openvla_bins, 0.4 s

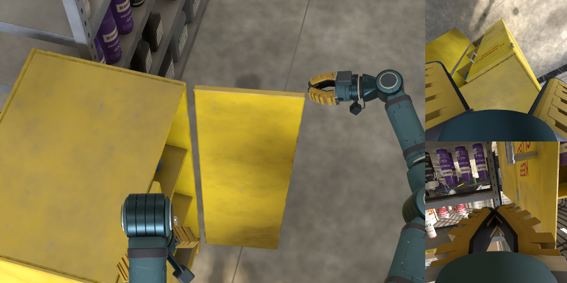R 264 -138 1863, -95 1 31, -14 87 -46, 0. L -96 207 1261, 2 47 88, -87 44 -22, 87. Camera 2702, -2 -47 -88

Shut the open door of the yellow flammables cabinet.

85 126 129 128 128 128 0 128 128 128 128 128 128 254
